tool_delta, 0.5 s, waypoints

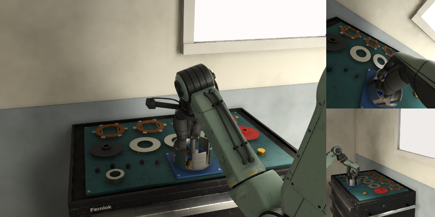R 53 427 774, -2 100 1, 9 0 100, 3, tips 20 39 149, 22 69 151, 8 53 80, -13 50 72. Base. Camera 476, 0 37 93, 100 0 0

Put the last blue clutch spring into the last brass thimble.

R500500500500500500506t499496499i499506499m500499508r500499507 B500500500
